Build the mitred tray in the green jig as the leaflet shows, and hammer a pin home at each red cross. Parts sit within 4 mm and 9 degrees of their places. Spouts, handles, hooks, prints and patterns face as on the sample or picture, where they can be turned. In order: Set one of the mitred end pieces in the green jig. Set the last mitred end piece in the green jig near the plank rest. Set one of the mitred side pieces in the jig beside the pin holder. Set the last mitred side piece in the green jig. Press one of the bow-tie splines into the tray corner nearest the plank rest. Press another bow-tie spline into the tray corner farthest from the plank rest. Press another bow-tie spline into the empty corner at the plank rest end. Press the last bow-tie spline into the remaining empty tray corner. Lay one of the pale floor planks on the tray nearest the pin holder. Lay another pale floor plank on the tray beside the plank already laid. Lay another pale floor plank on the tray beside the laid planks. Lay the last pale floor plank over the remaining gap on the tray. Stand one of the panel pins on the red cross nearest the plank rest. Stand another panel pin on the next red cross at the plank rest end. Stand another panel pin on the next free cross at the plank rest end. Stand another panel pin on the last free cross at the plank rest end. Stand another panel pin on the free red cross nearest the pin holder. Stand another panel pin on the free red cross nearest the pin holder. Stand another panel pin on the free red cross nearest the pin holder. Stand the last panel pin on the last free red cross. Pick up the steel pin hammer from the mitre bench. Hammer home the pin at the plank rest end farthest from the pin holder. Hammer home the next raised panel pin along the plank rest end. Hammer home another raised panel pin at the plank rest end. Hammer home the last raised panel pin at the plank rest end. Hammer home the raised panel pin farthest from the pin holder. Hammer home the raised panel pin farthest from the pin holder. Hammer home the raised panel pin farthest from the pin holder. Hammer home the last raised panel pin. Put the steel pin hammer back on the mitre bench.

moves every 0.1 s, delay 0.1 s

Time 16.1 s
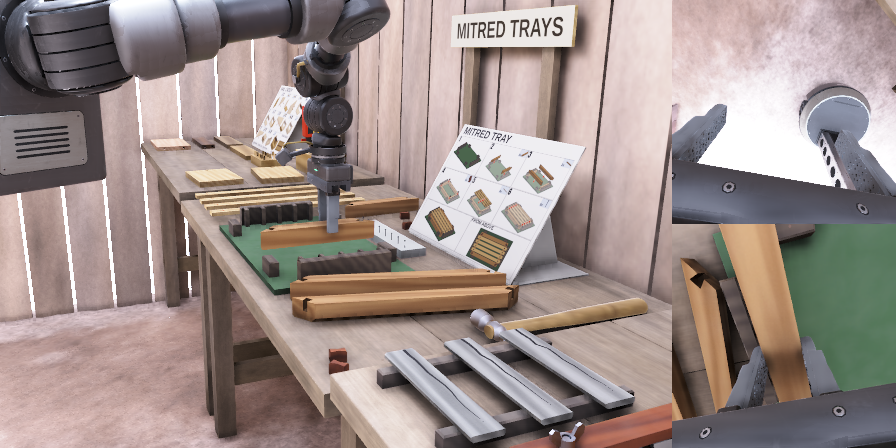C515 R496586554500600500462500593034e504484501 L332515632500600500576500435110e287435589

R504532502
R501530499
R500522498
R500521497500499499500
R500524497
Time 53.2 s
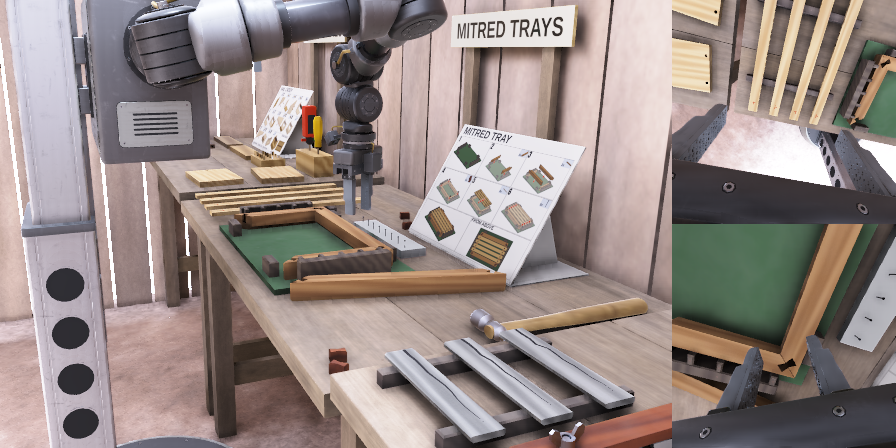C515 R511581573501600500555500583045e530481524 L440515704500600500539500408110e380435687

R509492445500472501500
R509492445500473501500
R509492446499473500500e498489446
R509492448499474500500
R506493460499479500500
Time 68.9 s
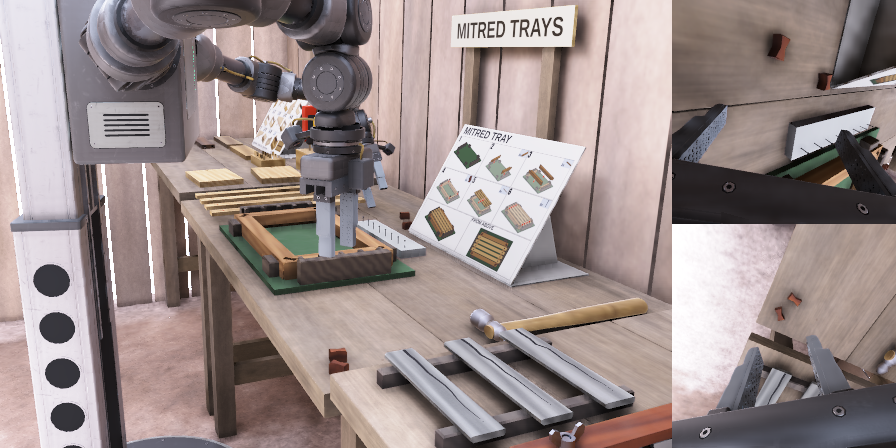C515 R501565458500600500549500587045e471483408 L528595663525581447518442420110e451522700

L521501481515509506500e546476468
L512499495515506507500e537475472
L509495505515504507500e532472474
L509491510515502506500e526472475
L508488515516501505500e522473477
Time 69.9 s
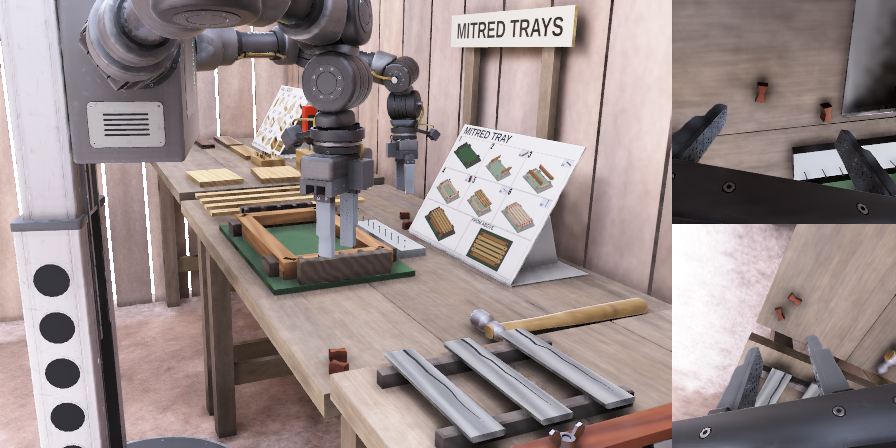C515 R501565458500600500549500587045e471482408 L542588663502599490511490401110e483498675

L501491512506498501500e504489492
L501494507504499501500e503495495
Le501497498
L500499501
hold
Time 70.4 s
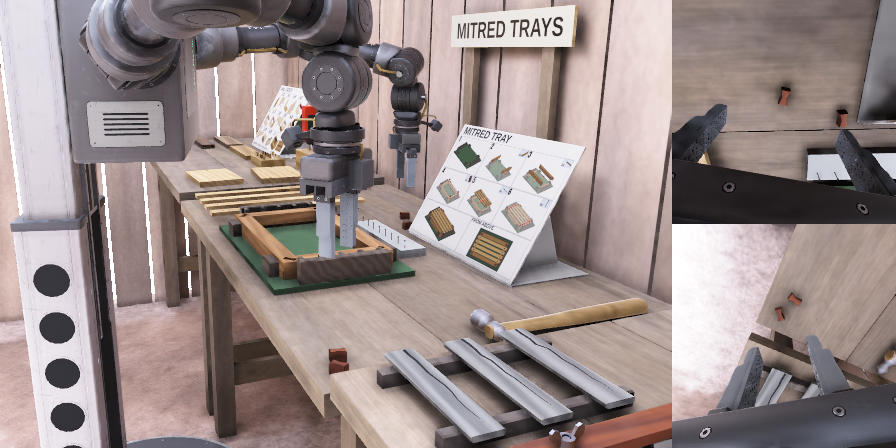C515 R501566458500600500549500587045e471483408 L543584669500600500514500401110e485493671

hold
hold
hold
L500508500500500500460
L500514500500500500460
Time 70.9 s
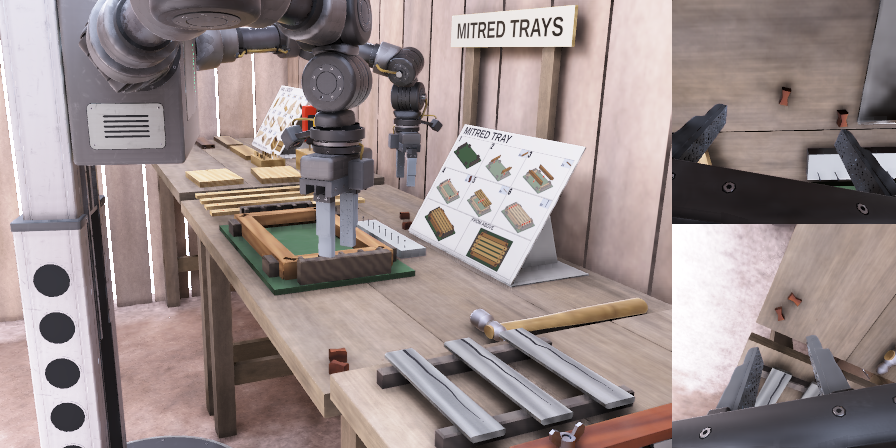C515 R501565458500600500549500587045e471483408 L543584669500600500514500401110e485493671

L499517500500500500460
L500514500500500499460
L500510500500500500460
L500504500500500500460
L500501500500500500467
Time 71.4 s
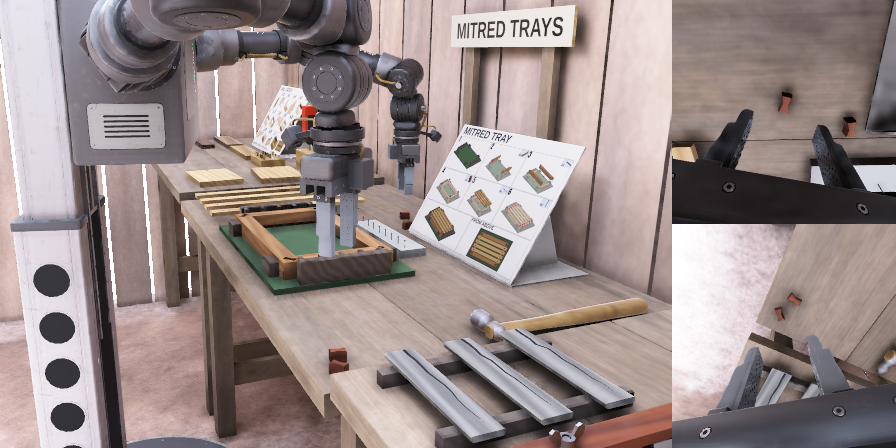C515 R501565458500600500549500587045e471483408 L543591669500600500514500401054e486498671

hold
hold
hold
L500510500
L500520500
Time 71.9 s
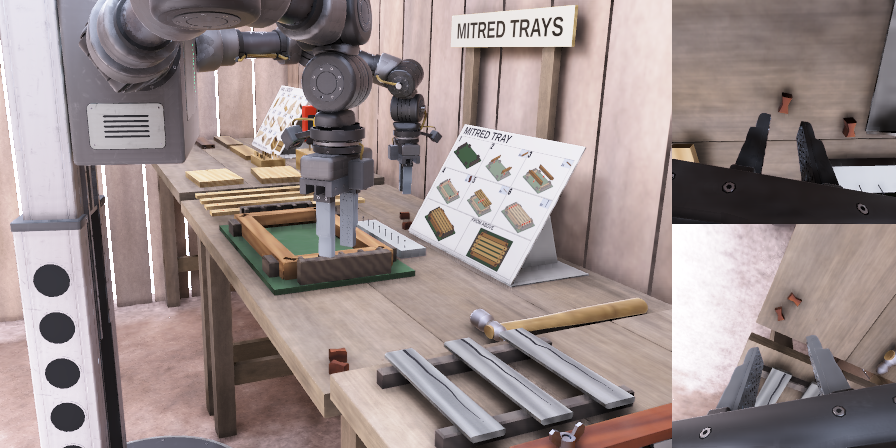C515 R501565458500600500549500587045e471483408 L543592669500600500514500401028e486498671

L500528499501499500500
L501529499
L501526500
L500519501
L500510500
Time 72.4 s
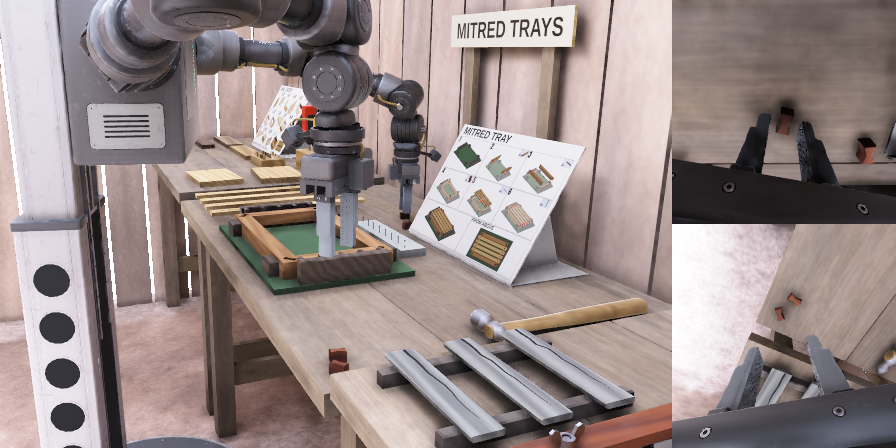C515 R501565458500600500549500587045e471483408 L544605669500600501515501401028e488507668

hold
hold
L500500500500500500472
hold
hold
hold
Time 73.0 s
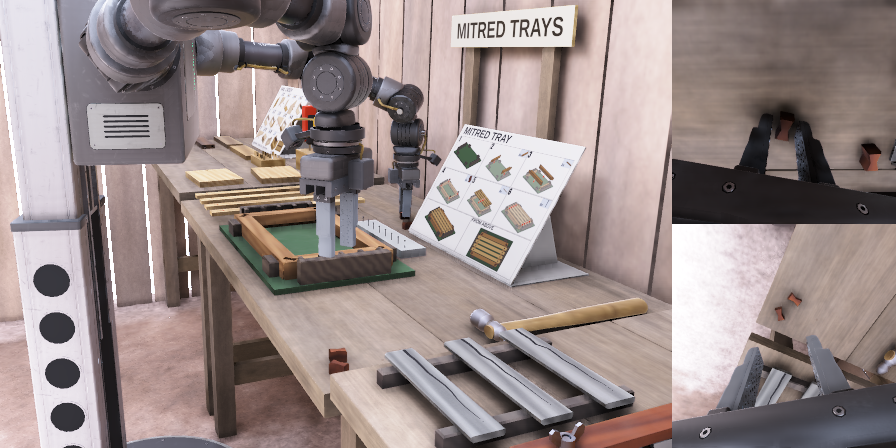C515 R501565458500600500549500587045e471483408 L544607669500600501515501401017e488509667

hold
hold
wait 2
L499487500
L498473500
L494459498500502500500e492467514
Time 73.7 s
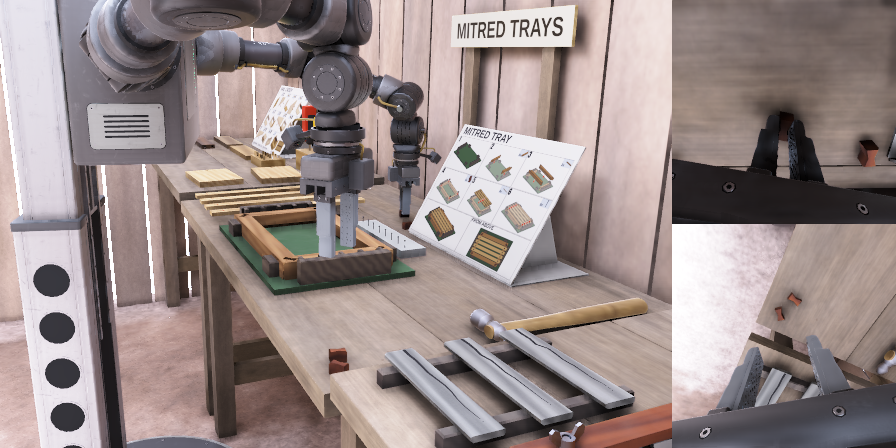C515 R501566458500600500549500587045e471483408 L543604669500600501515501401012e488508667

L486455494500504500500
L470465488500509500500
L455482483500513500500
L447493480499515501500
L444497478499516501500e473491528
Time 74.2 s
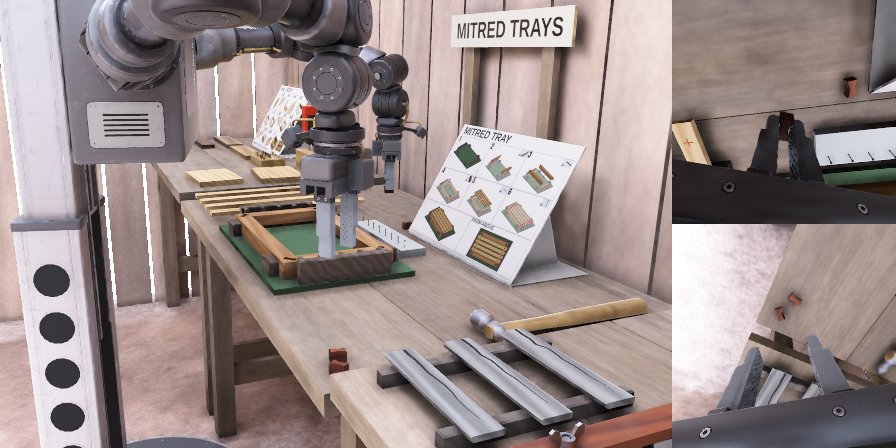C515 R501566458500600500549500587045e471483408 L530588663501600501501501400012e479494680

L444499477499517501500e476493523
L444499477500516501500e479496519
L443499478500516501500e482499515
L447499479500515501500e486499512
L457499483499513501500e490499508
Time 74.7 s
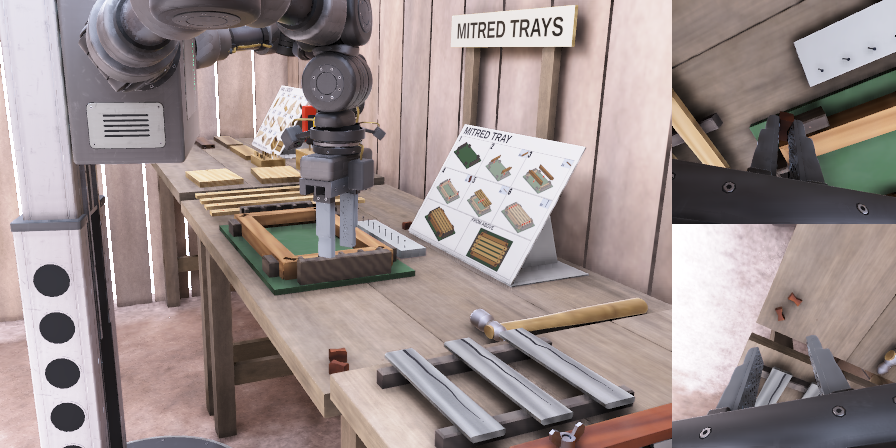C515 R501565458500600500549500587045e471483408 L501586651501600501472501404012e466491692

L471500489500509501500
L484501494500505501500
L492501497
hold
hold
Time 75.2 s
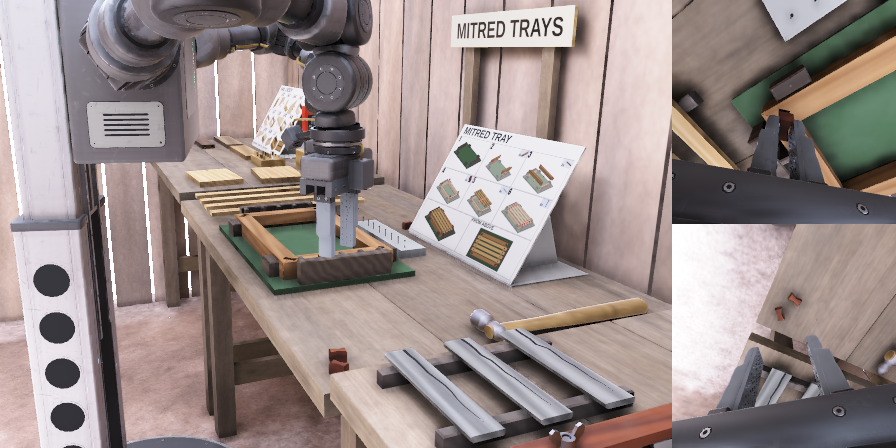C515 R501566458500600500549500587045e471483408 L490586647500600501462501408012e464491694

hold
L498505500501500503500
L495509501502500506500
L494513502503500508500
L494514503504500508500
L496514502503501506500
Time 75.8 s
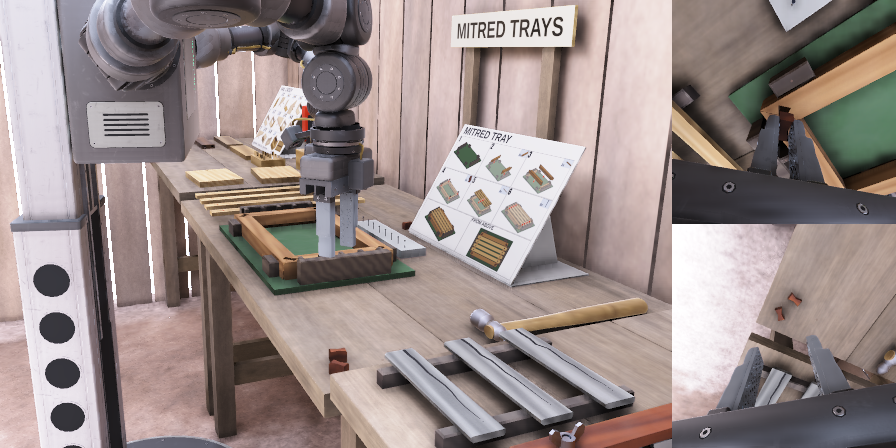C515 R501565458500600500549500587045e471483408 L489590647493600503462500408012e467492692

L498511501
L499507501500500501500
L499505501
hold
L501501500500500499500
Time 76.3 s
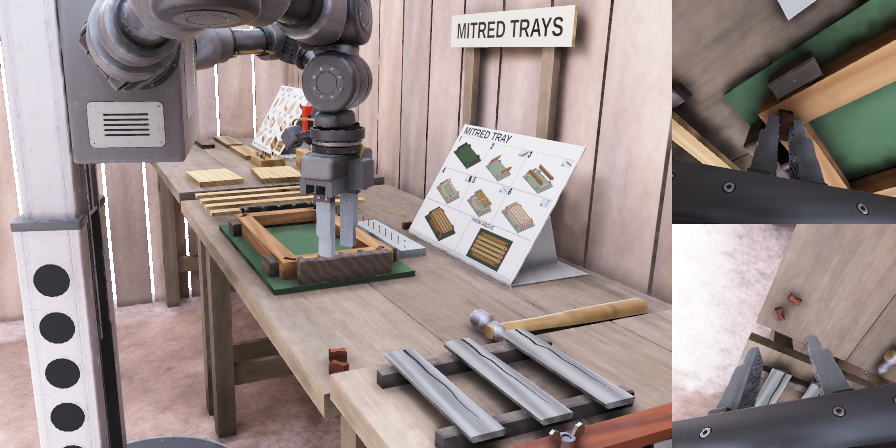C515 R501565458500600500549500587045e471483408 L487595648487599505461500408012e470496689

L501501500498500494500
L499501500496500490500
L499503500495500490500
L499504501497500494500
L500505500
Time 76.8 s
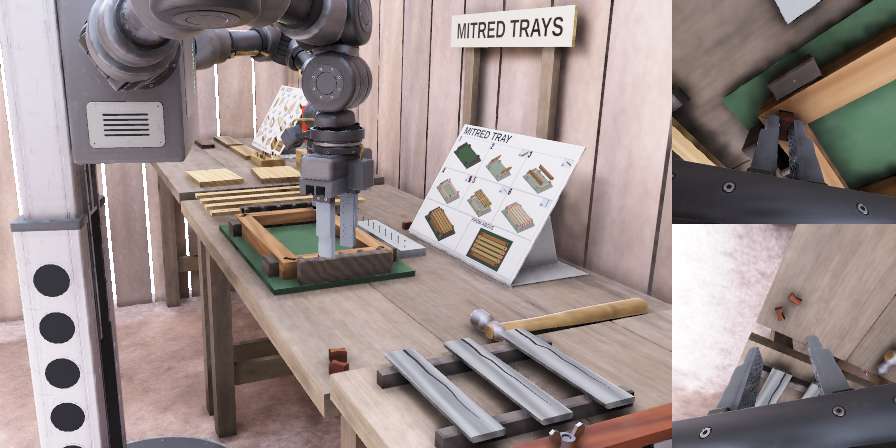C515 R501565458500600500549500587045e471483408 L487595648498600501461500408012e464497694

L500506500500500499500
L500506500
hold
hold
L500508500
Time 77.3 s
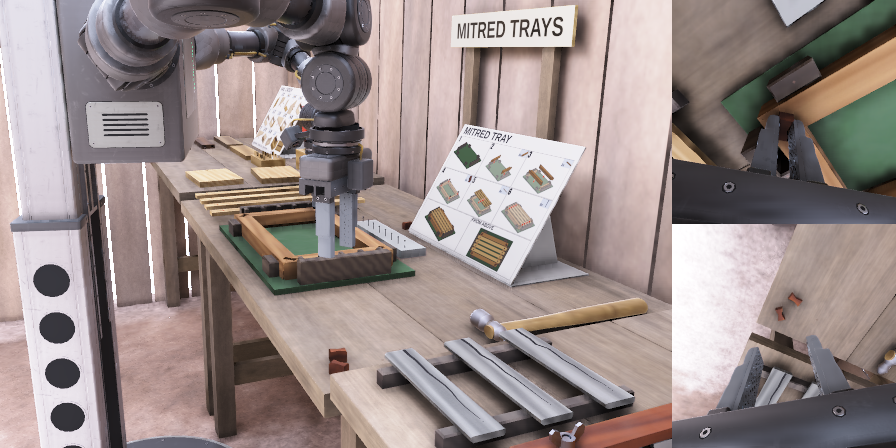C515 R501565457500600500549500587045e471483408 L487596648500600500461500408012e463498695

L500511500
L499513501
L499513501
L499508501
L499502501500500501510
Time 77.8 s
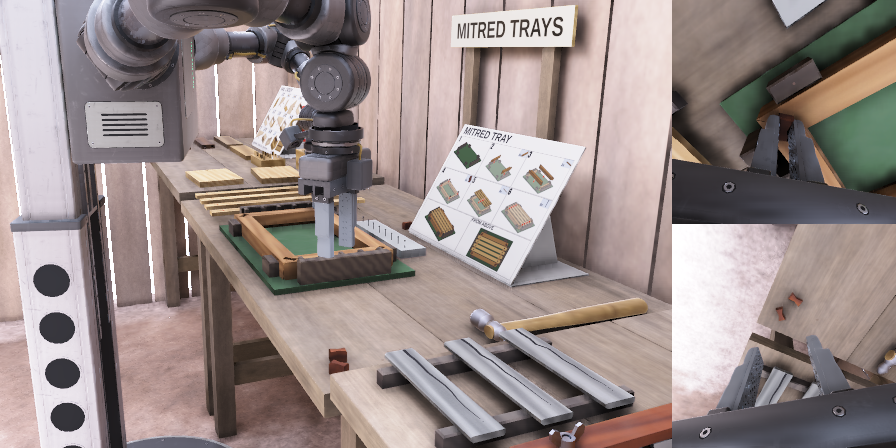C515 R500565457500600500549500587045e471483408 L487597648501600500461501408012e462498695

L499501501500500501508
hold
hold
hold
L500495499e502494498
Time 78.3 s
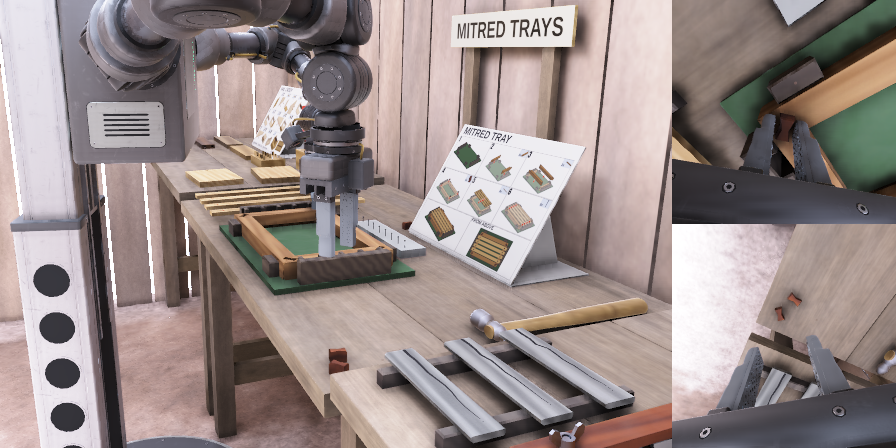C515 R501565458500600500549500587045e471483408 L487597648501600500461500408020e462499695

L500491500e500490500
L500488499
L499490499
L499494499
hold
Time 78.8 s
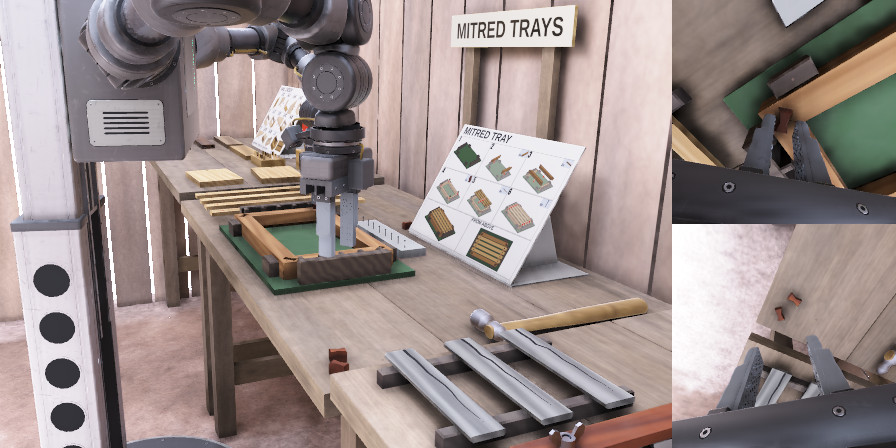C515 R501565458500600500549500587045e471482408 L487593648500600500461500408020e462495695

hold
L500500500500500500480
hold
L500500500
hold
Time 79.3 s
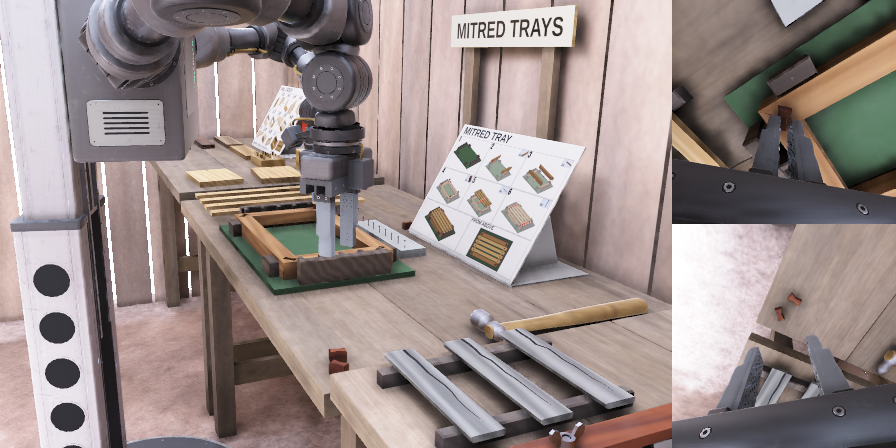C515 R501565458500600500549500587045e471482408 L487593648500600500461500408003e462495695

L500501500
L500506500
L499510500
L499513500
L500513501
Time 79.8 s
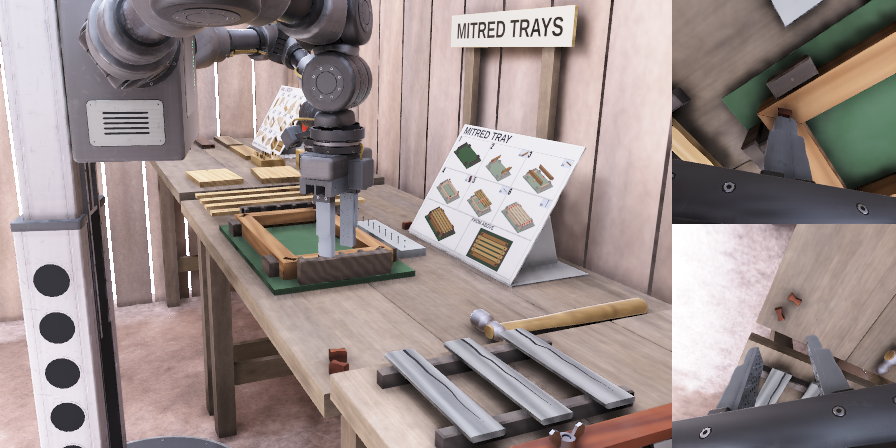C515 R501565458500600500549500587045e471482408 L487595648500600500461500408000e463496695

L500517500
L500521500
L499522500
L499520501
L499518501
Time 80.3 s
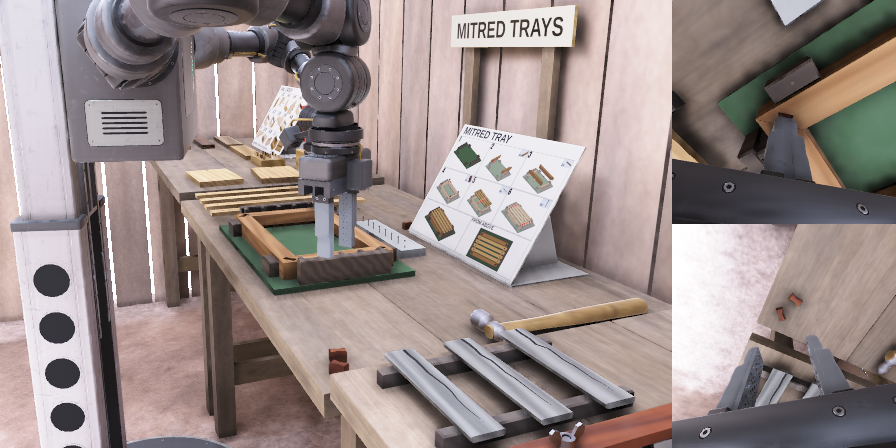C515 R500566457500600500549500587045e471482408 L487598648501600500461501408000e463499695

hold
hold
R503508501500500500497 L499507501
R503518500500500500491 L498494502500500501510
R502529497 L495475505500504501508
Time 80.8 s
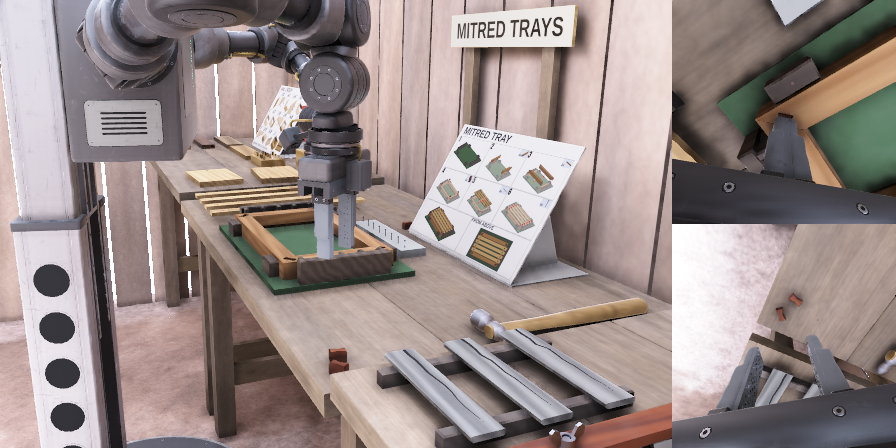C515 R500567457501600500549500587045e471483408 L487598648501600500461500408000e463499695

R500537495500500500485 L492458509500508500511e483470510
R498541493 L487459514500513499500
R500541494 L484468518500517500512
R501532496 L484476521500519501500
R501520499 L485480521500519501506
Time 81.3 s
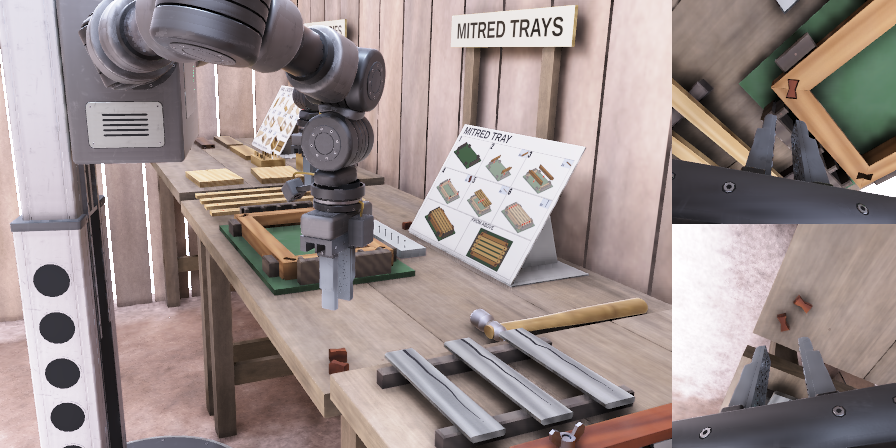C515 R501585455500600500549500587030e473491408 L482582653501600500446500416018e453488700

R500510499e499509499 L484480521500519500500
R499505499500500500497 L483480520500519500506
L482480520500519500500e467494511
R501500500500500500497 L483481520500518500503e468490508
L487484517501515500500
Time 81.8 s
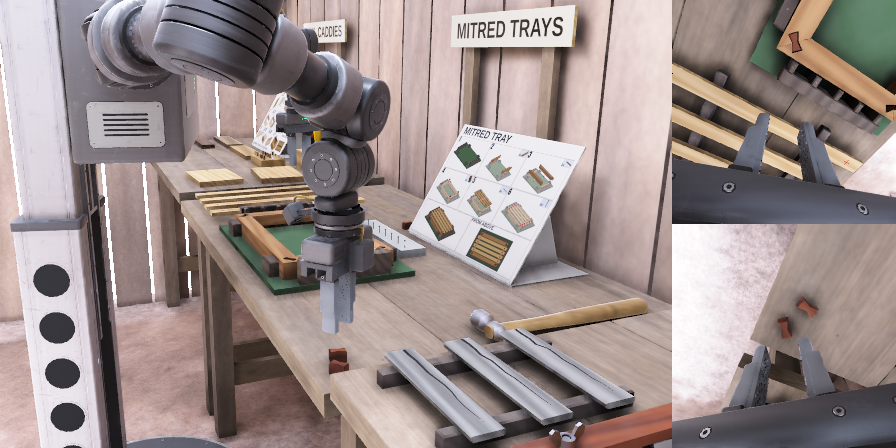C515 R501591454500600500549500587027e474495408 L474571664500600500421500439030e436485707

L490488514501512500500
L494493508500507501500
L497496504500503501500
hold
hold
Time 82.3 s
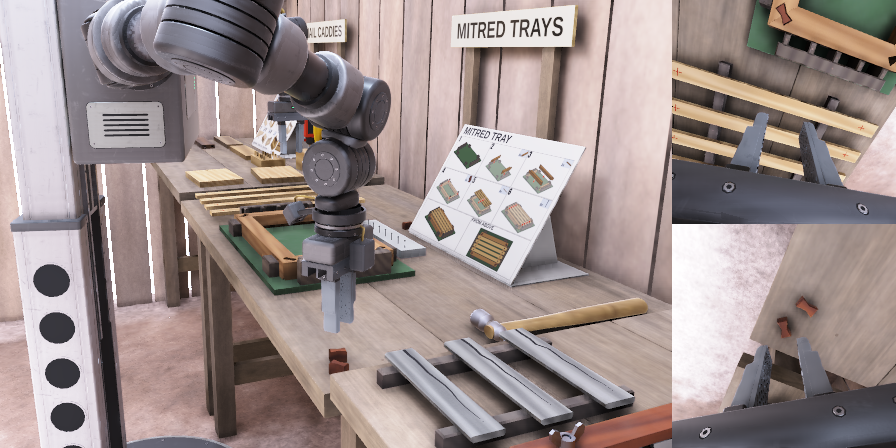C515 R501591454500600500549500587027e474495408 L469565670500600500411500454033e427484710

hold
R500510500
R500521500e503514501 Le500499500
R500529500
R499530500
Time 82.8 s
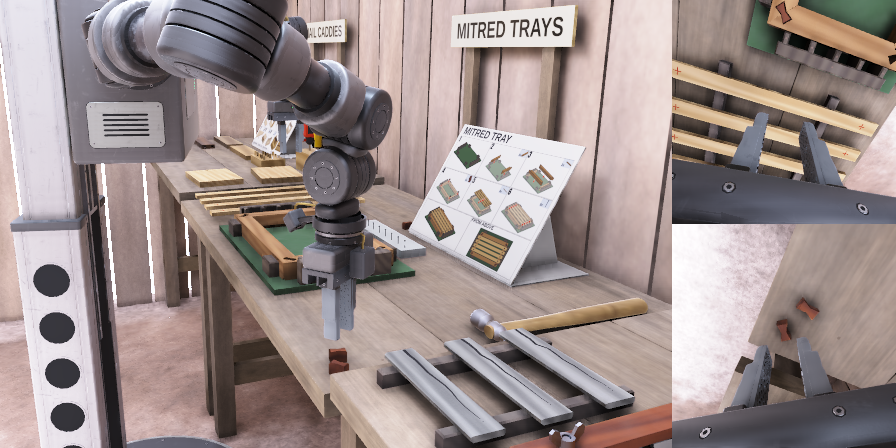C515 R501595454500600500549500587027e475497408 L469565670500600500411500454033e427484710

R500526500e502517501
R500520500e501515501
R499511500
R500504501
hold
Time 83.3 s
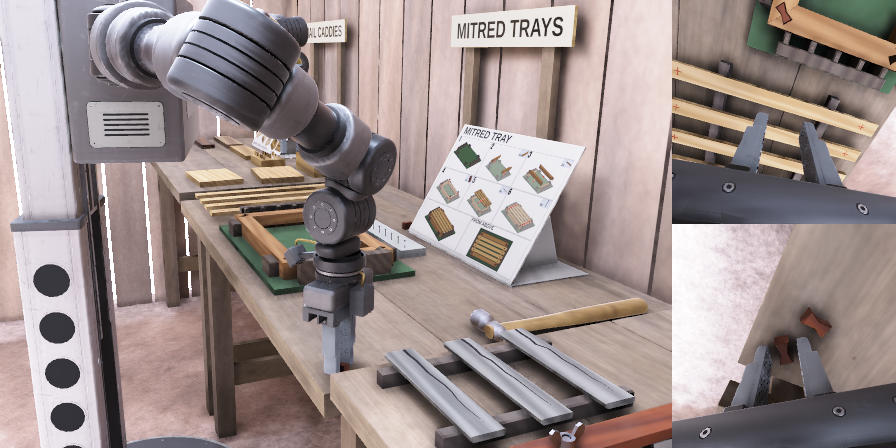C515 R501607454500600500549500587027e476505410 L469565670500600500411500454033e427483710

R500500500500500500473
hold
hold
hold
hold
hold
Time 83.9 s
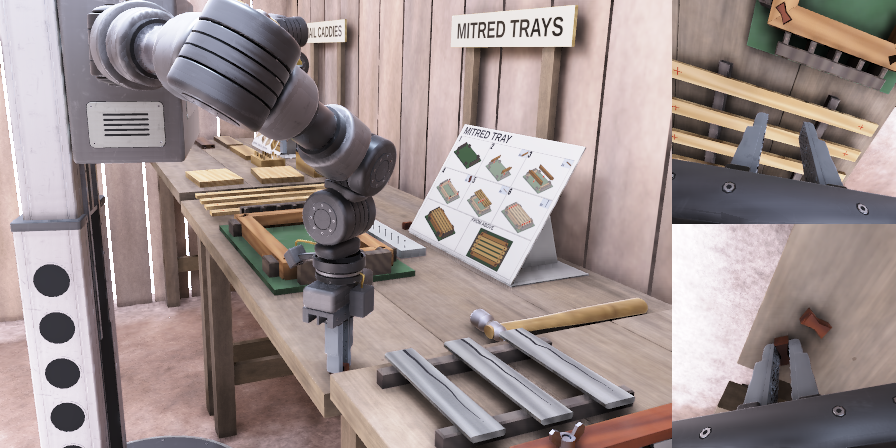C515 R501607454500600500549500587012e476505410 L469565670500600500411500454033e427483710

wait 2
R500488500
R500476501
R499463504
R497457510500499500500
R493465525
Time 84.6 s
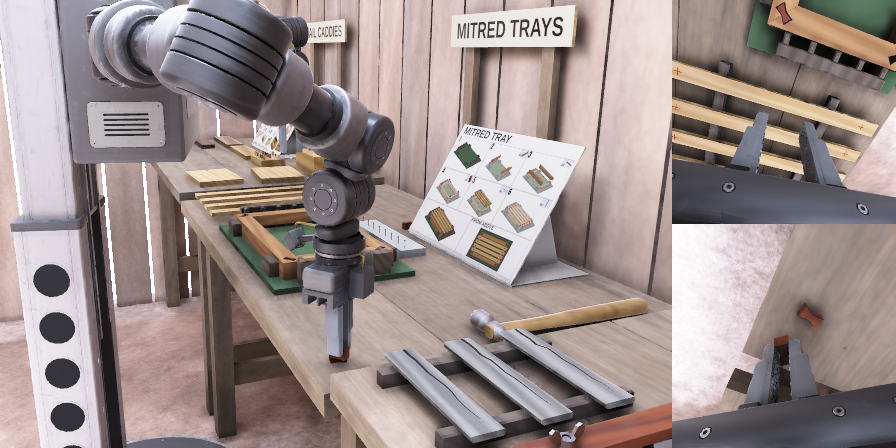C515 R501598455500600500549500587011e474501408 L469565669500600500411500454033e427483710

R489478541500498500500e530487520
R486490551e544489531
R485496554500498501500
R485499555501498501500
R485500552e550490557
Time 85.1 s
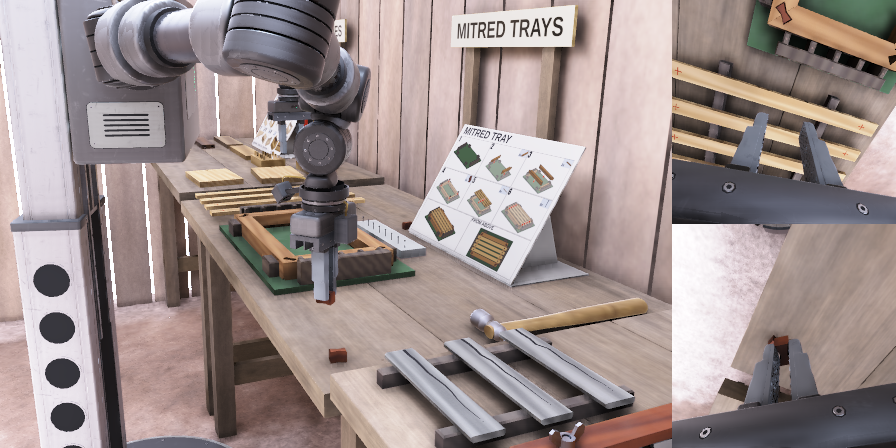C515 R495587475501600500547500589011e490496420 L469565670500600500411500454033e427483710

R487499544501498500500e543480557
R490499533e535459561
R492499527e528441571
R494499523e520443577
R493498531500499501500e515460581
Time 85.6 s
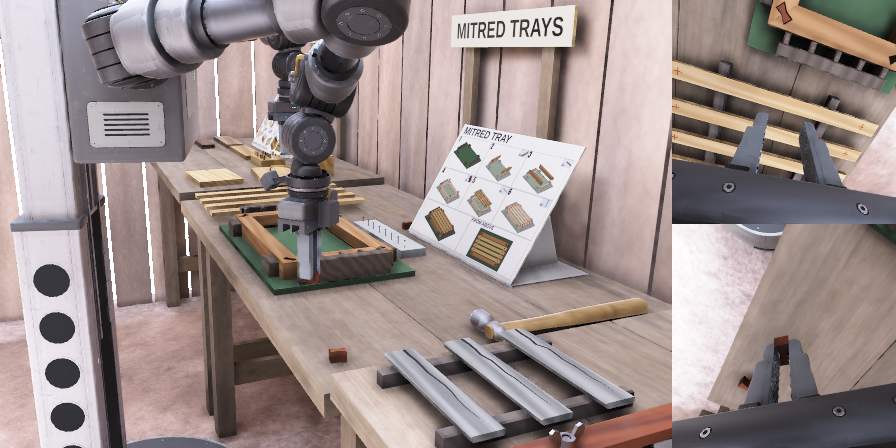C515 R489588496500600500544500590011e511481452 L469565669500600500411500454033e427483710

R489499543500498501500e511476588 L500500500
R486498552e506484592
R484499554500498500500e502499575
R483498554e502512555
R484499553501498500500e500517546
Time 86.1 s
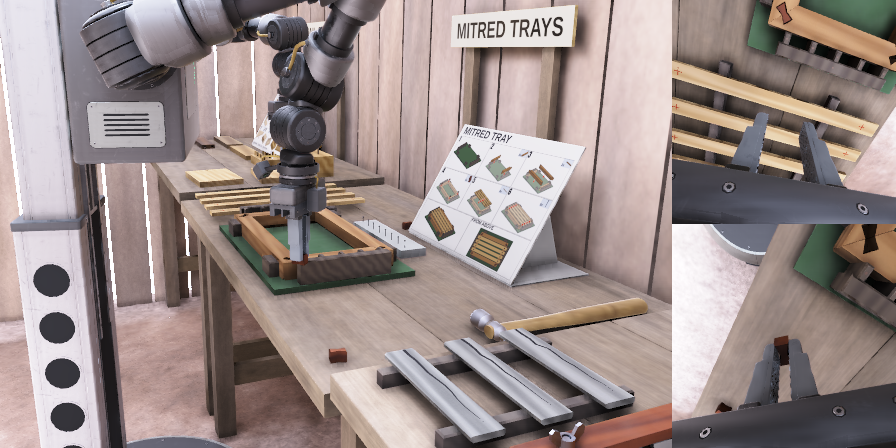C515 R483587517500600499542500591011e515468495 L469566670500600500411500454033e427483710

R486499551501498500500e495511547
R486499551501498500500e488502551
R487499544
R491499532500499500500e492503527
R495500517500499500500e499508510
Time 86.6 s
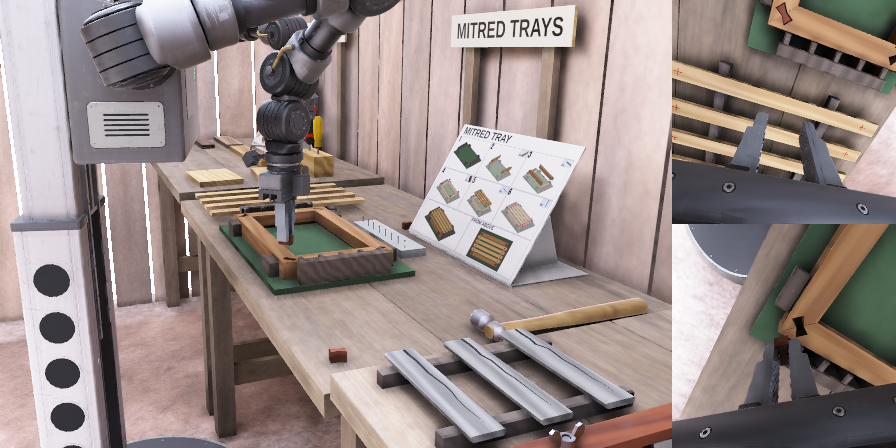C515 R475586543500600500539500592011e511472520 L469566670500600500411500454033e427483710

R498500507e502509502
Re502506499
hold
hold
hold
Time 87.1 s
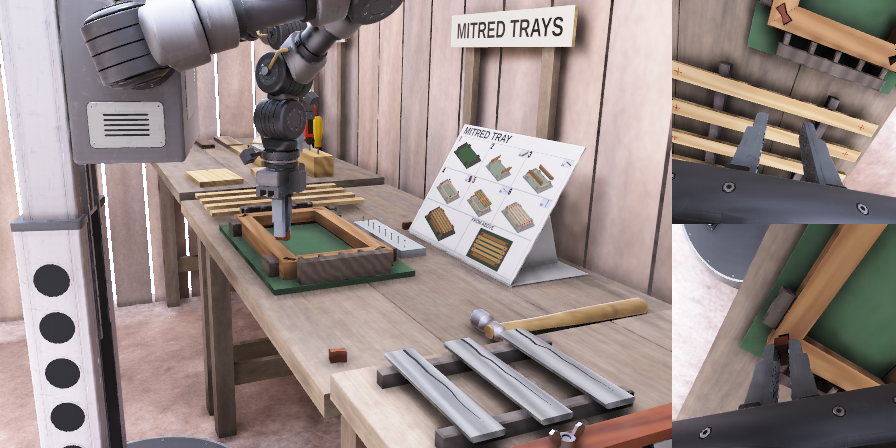C515 R474586548500600500539500592011e511475522 L469565669500600500411500454033e427483710

hold
hold
hold
R500500499
hold
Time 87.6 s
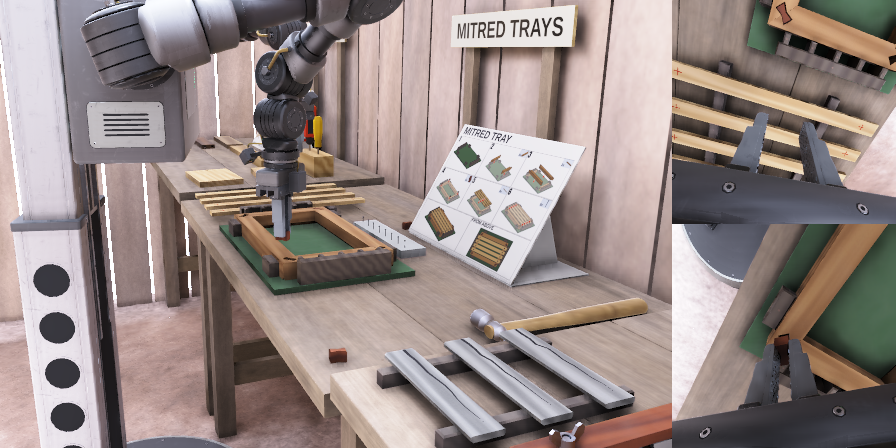C515 R474586548500600500538500592011e511475522 L469565670500600500411500454033e427483710

hold
R503505498502500503500
R506510497503500506500
R509515496504501508500
R508516496504501509500
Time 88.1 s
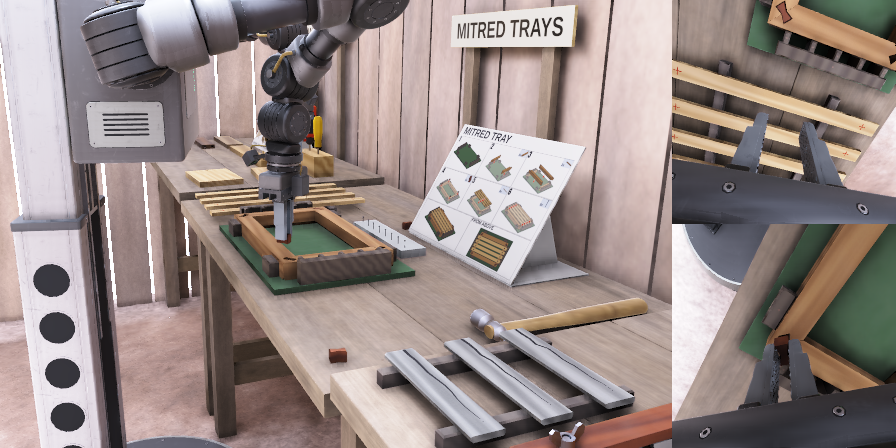C515 R475588547496600502538500592011e514478517 L469566670500600500411500454033e427483710

R506515497503500506500
R502511499501500503500
R500507500
R499504500500500500500
R500503500
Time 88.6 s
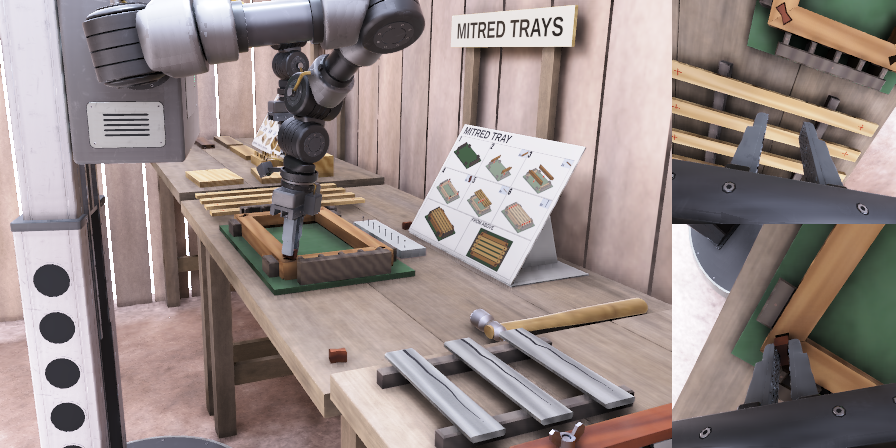C515 R477595546487599506539500592011e518487507 L469565670500600500411500454033e427483710

R501501500500500499500
R501501500498500494500
R500502500496500489500
R500503500496500490500
R500504500497500494500
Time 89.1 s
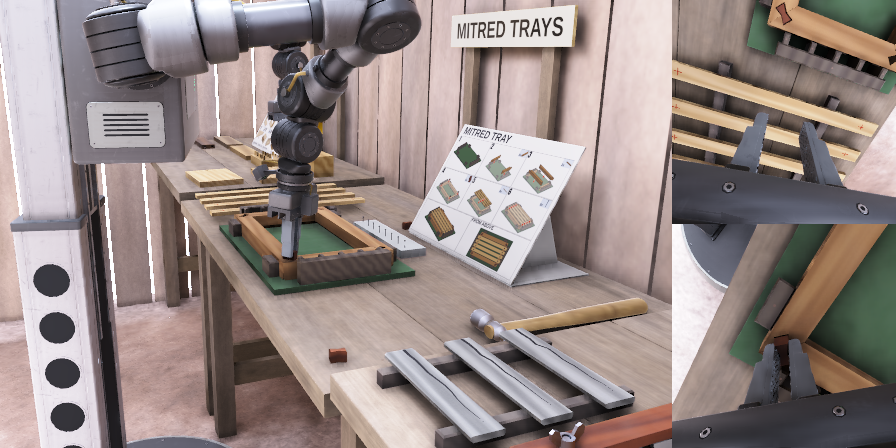C515 R477595547494600503539499592011e517486513 L469565669500600500411500454033e427483710

R500505500
R500505499
hold
R500505499499500500500
hold
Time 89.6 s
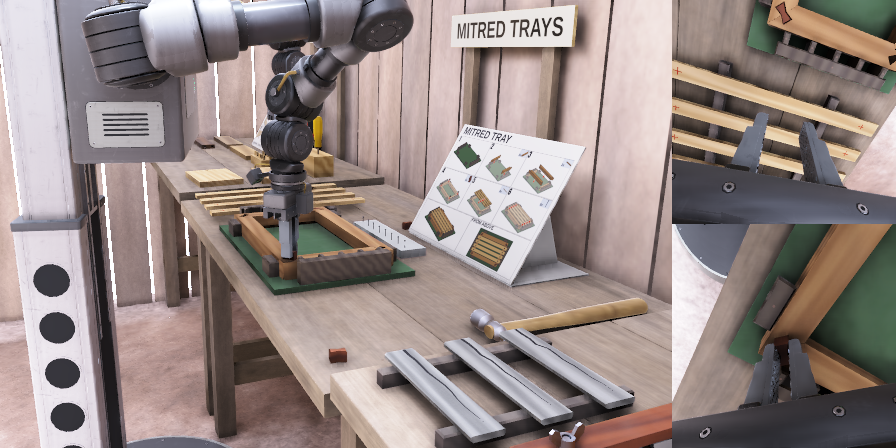C515 R477596547500600501539499592011e515486519 L469565670500600500411500454033e427483710

hold
R500507499
R500509499e503513497
R500511500e504519495
R500512500e504519495
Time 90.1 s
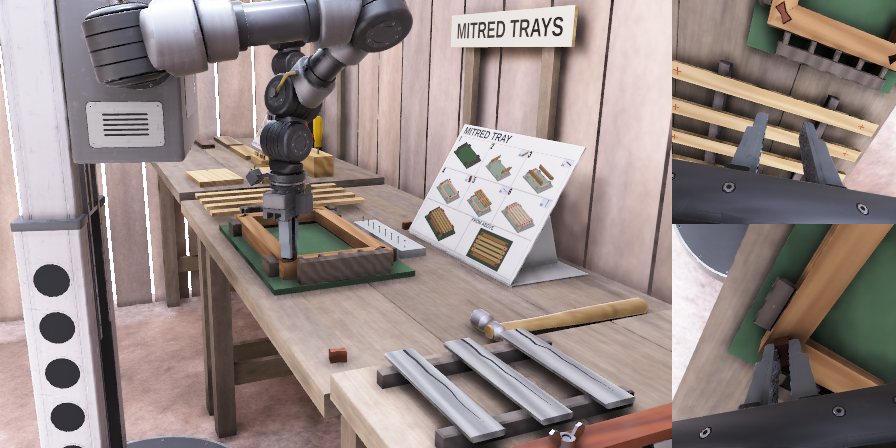C515 R477596547501600501539499592011e515487519 L469565670500600500411500454033e427483710

R500508499e502513497
R500503499500500501510e501504498
R500503499500500501508e501502498
R500502500e500502500
Re500500500
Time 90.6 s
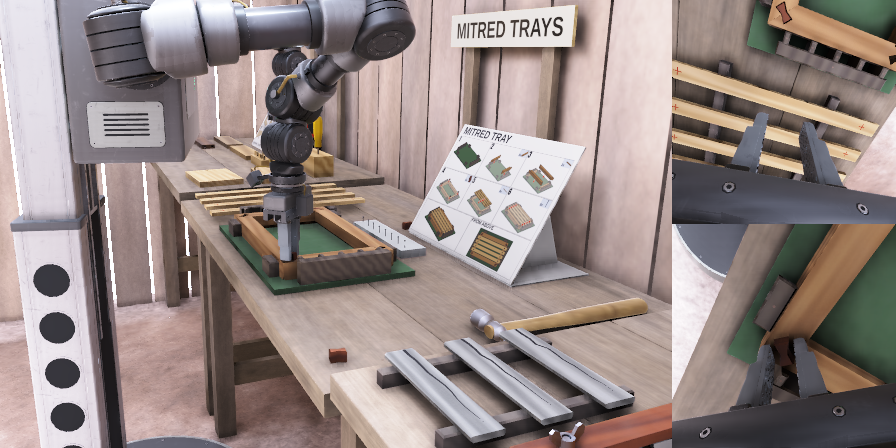C515 R477597546500600501539499592019e516490517 L469566670500600500411500454033e427483710

R500498500
R500495500
R500490500
R500488500499500500500
R500489501
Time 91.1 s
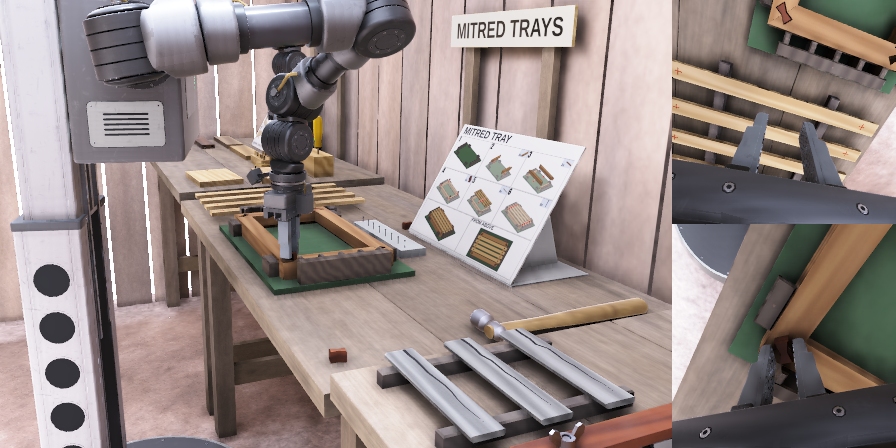C515 R477595547500600501539499592019e516488517 L469565670500600500411500454033e427483710

R500493501
hold
hold
R500500499500500500480
hold
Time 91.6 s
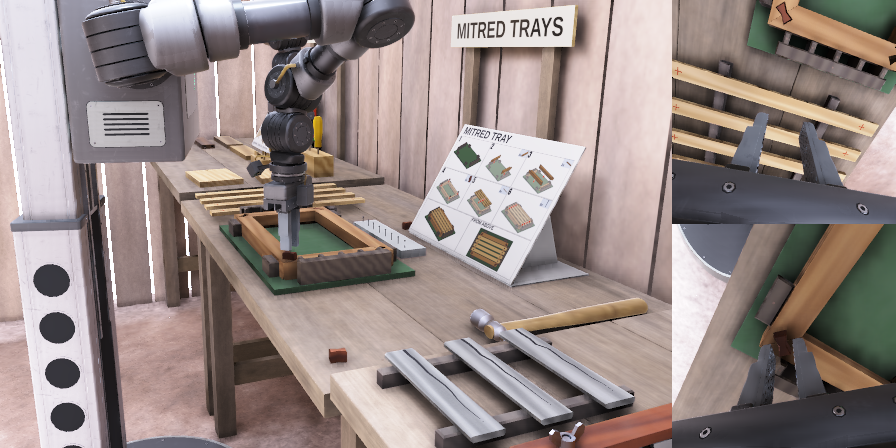C515 R477592547500600500539500592019e515485517 L469565670500600500411500454033e427483710

R500500500
hold
R500501500
R500506500
R501510499
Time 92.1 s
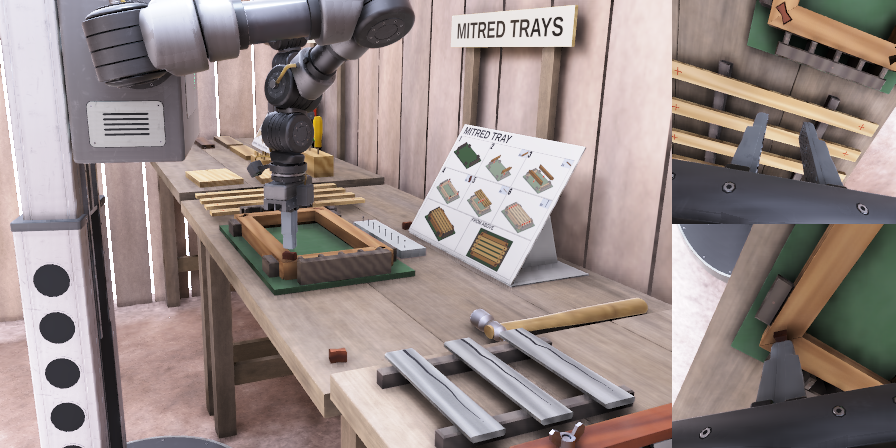C515 R477592547500600500539500592000e515485517 L469565670500600500411500454033e427483710

R500512499
R500512500
R500517500
R500521500
R501522500
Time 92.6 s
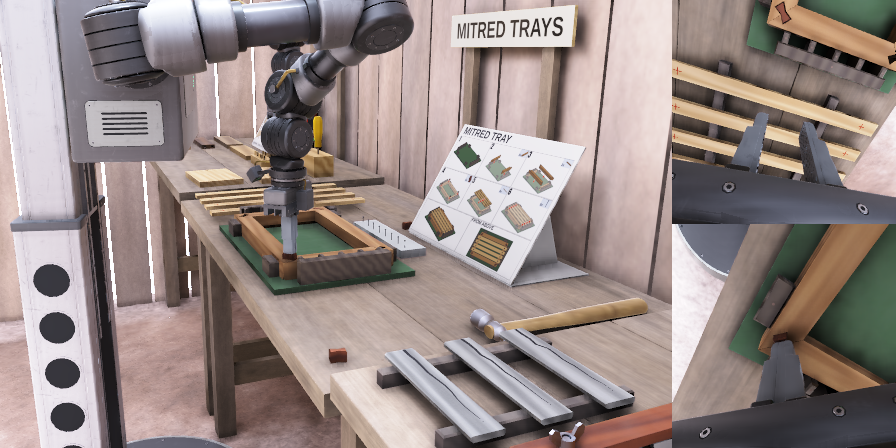C515 R477595547501600500539500592000e516488517 L469565669500600500411500454033e427483710

R501523501
hold
R500519500
hold
hold
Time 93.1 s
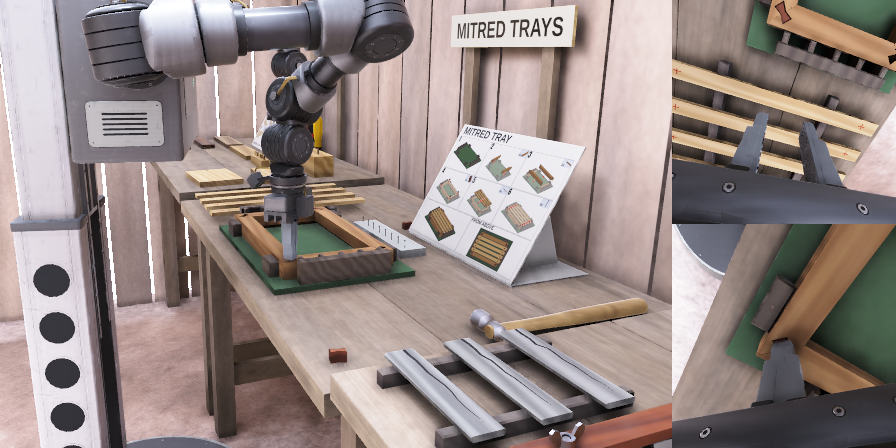C515 R477598547501600500539500592000e516490518 L469566670500600500411500454033e427483710

R500502500 L511504496
R501489498 L522508491500500500503
R506473489500499501500 L534512486
R513461477500498500500e501458467 L541514482
R519467464500496500500e503464450 L545516480
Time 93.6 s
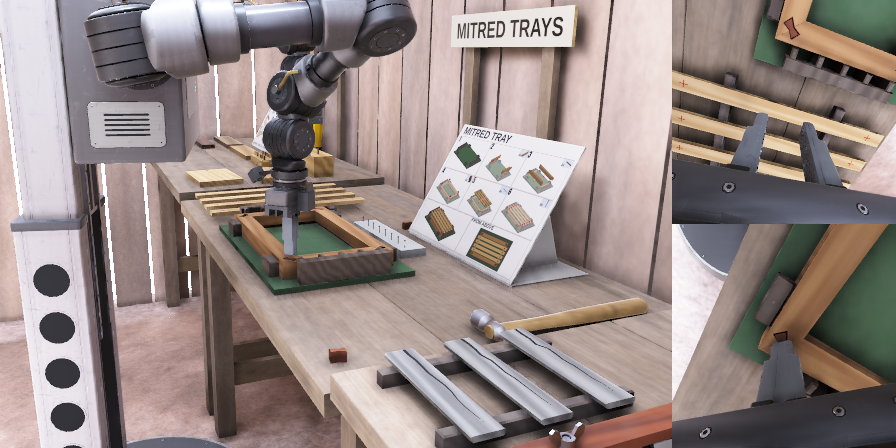C515 R478593545500600500538500592000e516486515 L477569667500600500411500454034e436482707

R524478454500495500500e503476436 L547517479
R527487450500494500500e502486427 L548517479
R527488449500494500510e496488425 L548518479500501499500
R524488447500494500507e489489426 L547518480
R519487446500494500510e483494424 L546518480
